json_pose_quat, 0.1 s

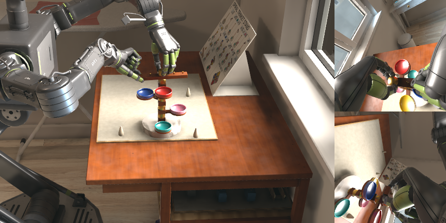R 423 -18 216, 73 16 -67, -21 98 1, 9, tips 17 30 124, 17 63 125, 7 45 62, -11 43 56, -22 42 51. L 496 -2 237, 0 1 -100, -68 73 1, 18, tips 16 -31 124, 24 -64 126, 6 -63 125, -10 -40 61, -21 -40 56. Base. Camera 609 -1557 982, -5 86 -50, 100 7 2
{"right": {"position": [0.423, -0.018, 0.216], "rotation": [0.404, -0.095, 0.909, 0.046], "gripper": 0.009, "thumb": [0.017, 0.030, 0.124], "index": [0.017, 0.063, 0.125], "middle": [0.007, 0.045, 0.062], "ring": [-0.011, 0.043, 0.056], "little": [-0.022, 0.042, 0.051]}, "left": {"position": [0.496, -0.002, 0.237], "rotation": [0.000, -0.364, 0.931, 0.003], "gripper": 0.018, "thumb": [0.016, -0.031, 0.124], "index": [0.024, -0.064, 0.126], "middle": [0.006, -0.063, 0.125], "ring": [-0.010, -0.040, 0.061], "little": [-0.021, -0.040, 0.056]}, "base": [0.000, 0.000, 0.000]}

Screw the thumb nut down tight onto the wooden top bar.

{"right": {"gripper": 0.000, "thumb": [0.020, 0.052, 0.116], "index": [0.019, 0.042, 0.117], "ring": [-0.011, 0.043, 0.055]}, "left": {"position": [0.495, -0.003, 0.238], "rotation": [0.001, -0.166, 0.986, 0.004], "gripper": 0.003, "thumb": [0.016, -0.044, 0.120], "index": [0.022, -0.054, 0.123], "middle": [0.006, -0.057, 0.123], "ring": [-0.010, -0.040, 0.059], "little": [-0.021, -0.040, 0.054]}}
